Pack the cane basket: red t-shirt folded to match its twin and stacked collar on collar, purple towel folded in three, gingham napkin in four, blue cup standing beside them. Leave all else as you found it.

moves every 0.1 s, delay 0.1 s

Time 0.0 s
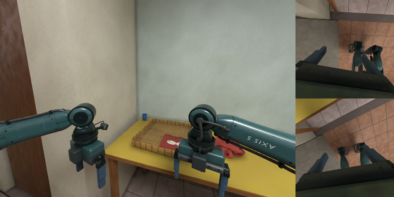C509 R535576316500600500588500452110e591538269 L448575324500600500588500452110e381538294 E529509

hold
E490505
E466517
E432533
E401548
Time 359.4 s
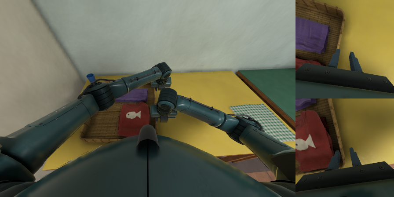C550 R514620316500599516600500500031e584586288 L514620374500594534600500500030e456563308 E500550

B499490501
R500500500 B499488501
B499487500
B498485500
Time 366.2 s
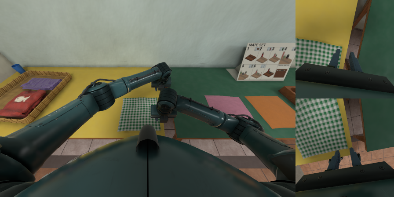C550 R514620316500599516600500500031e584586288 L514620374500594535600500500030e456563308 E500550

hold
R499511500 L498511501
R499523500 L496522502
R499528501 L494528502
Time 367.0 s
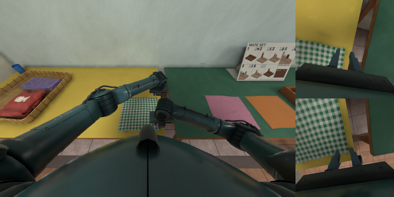C550 R513636317500599516600500500028e584591283 L511636375500594534600500500027e458569305 E500550

R498525501 L494525502
R499516500 L497516501
hold
R500500500
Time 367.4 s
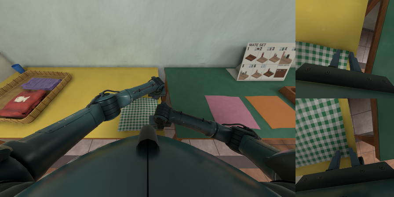C550 R513643317500599516600500500028e583592282 L509643376500594534600500499027e460571303 E500550

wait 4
L500499501
hold
hold
hold
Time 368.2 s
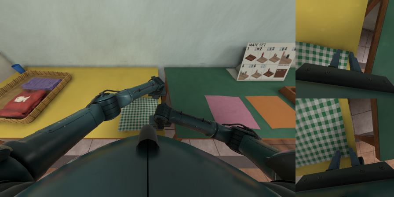C550 R513643317500599516600500500028e583592282 L509642376500594534600500499027e461570304 E500550

R500501500 L500501500
R500502500 L500502500
R500503500 L500503500
R500504500 L500504500
R500504500 L500504500
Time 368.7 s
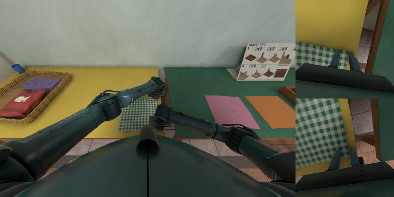C550 R513644317500599516600500500028e583593281 L509644376500594534600500499027e461571303 E500550

R500504500 L501503500
R500504500500500500495 L500503500500500500495
R498504500 L498504500
R497504500499500500492 L496504500499500500492
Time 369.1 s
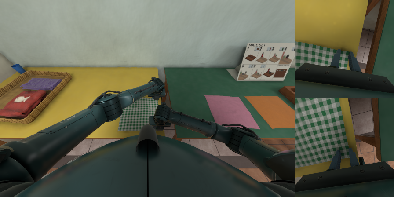C550 R513645317500599516600500500023e582593282 L509644376500594535600500499022e462571303 E500550

R497504500 L496504500
R498503500500500500494 L496504500500500500494
R497503500 L495504500
R497503500500500500496 L496504500499500500497
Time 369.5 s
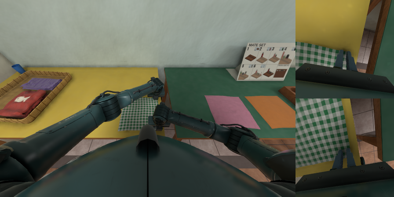C550 R511644317500599516600500500012e582593282 L508644376500594535600500499011e461571303 E500550

R497504500 L495504500499499500500
R497503500499500500495 L496504500500499500495
R497503499 L495504500
R498503500500500500500 L497504499
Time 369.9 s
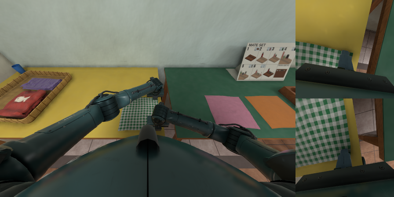C550 R510644317500599516600500500000e580593282 L507644376500594535600500500000e459572304 E500550

R499503500 L497504499499500500500
hold
hold
R500504500
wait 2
R499499500 L497500500
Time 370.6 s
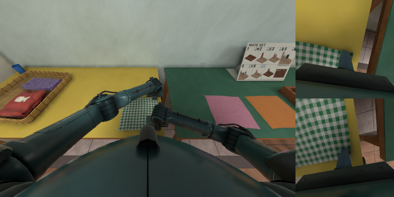C550 R510644317500599516600500500000e580593282 L507644376501594535600500500000e458572304 E500550

R498496500499500500515 L497496500499500501515
R497496501 L498496500
R496498501500500500529 L499498500500500500529
R495500501
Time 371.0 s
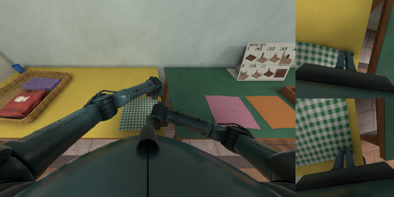C550 R508643317500599515600500500018e579593283 L506643376500594534600500500016e457572304 E500550

R494501501500500500526 L499501500500500500529
R495501501
R496501501
R497500500
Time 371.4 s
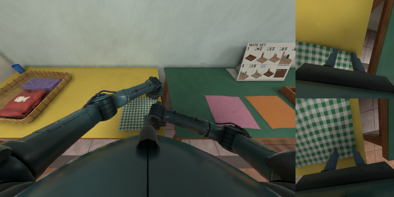C550 R506644317500599515600500500044e577594283 L505643376500594534600500500045e457572304 E500550

hold
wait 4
L500500499
hold
L499501500
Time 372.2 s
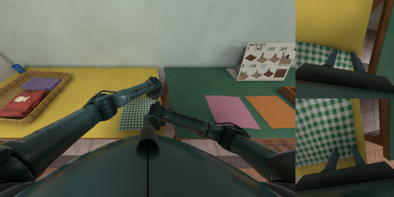C550 R506643317500599515600500500044e576594283 L506643376500594534600500500045e456572304 E500550

hold
hold
hold
R500502500 L500502500
R500504500 L500503500
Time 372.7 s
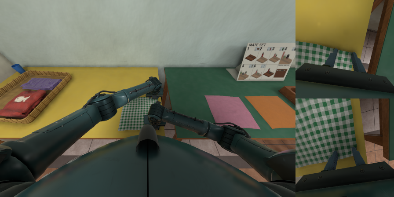C550 R506644317500599515600500500044e576594283 L505643376500594534600500500045e457572304 E500550

R500505500 L500504500
R500505500 L500505500
R500506500 L500506500
L500506500499500500497
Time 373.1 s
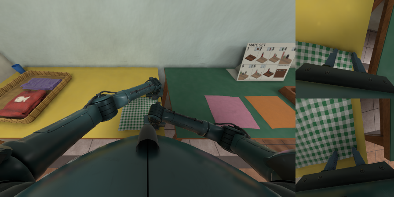C550 R506645318500599516600500500044e576594284 L505644376500594534600501500045e458572304 E500550

R500505500 L500505500499500500509
hold
hold
hold
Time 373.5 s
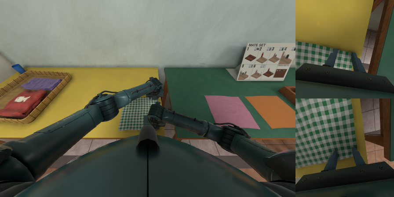C550 R506645318500599515600500500044e576594284 L506644376499594534600501499044e458572304 E500550

hold
R500505500500500500495 L498505500500499499496
R499504500
R498504500500500500493 L496505499499500500490
R497504500 L496505499
R497505500499500500495 L497505500499500499496
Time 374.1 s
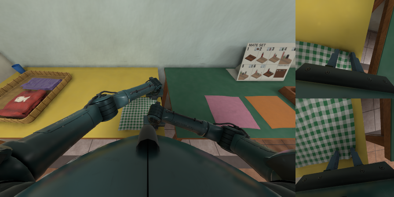C550 R505644318500599516600500500034e576594284 L505644376499594534600501499034e457572304 E500550

R497504500 L496505500
R498504500500500500495 L496506499500500500495
R497504500 L495506499
R497505499500500500495 L496505499499499500495
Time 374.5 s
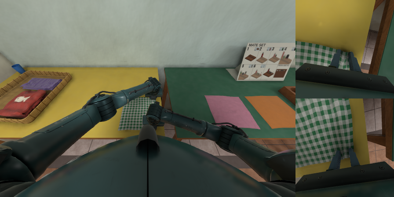C550 R504644318500599516600500500025e575594284 L504644376499594535600501499025e455573304 E500550

R497505499 L495505500
R498505500499500500495 L496506500499500499495
R497505500 L495505500
R498504500499500500495 L495505500499500500495
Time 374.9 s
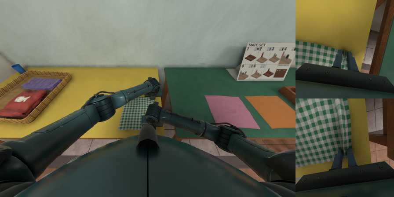C550 R503645318500599516600500500015e574595284 L503644376500594534600500500015e454573304 E500550

R497504500 L494506500
R497505500500500500496 L495505500499500500497
R497504500 L494505500
R497504500 L495505500
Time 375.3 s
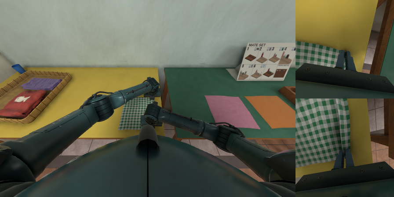C550 R502645318500599515600500500006e572595284 L502644376500594534600500499005e452573304 E500550

R497505500 L494506500
hold
L496505500500499501500
R499504499
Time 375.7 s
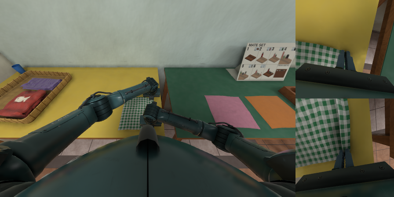C550 R501645318500599516600500500006e572595285 L501644376501594534600500499005e452573304 E500550

L496506500
hold
hold
R498496500500500499500 L495497500499500499500
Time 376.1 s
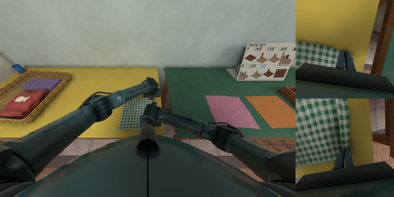C550 R501644318500599516600500500006e571595285 L501644376500594535600500500005e451574304 E500550

R496487500 L492487500499500498500
R492480500500500499495 L491480500500500497495
R490479500500500498500 L489479500500500497500
R486481500 L485481500
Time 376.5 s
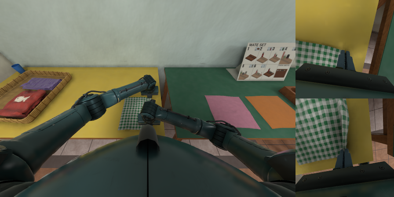C550 R498637317502599516600498500002e568594287 L497637376504594534600496499002e443573305 E500550

R483484500500500499500 L482483501499500498500
R480487500500500499500 L480486500500500497500
R478489500500500498500 L477489500500500497500
R476492500500500498500 L475493500500500497500
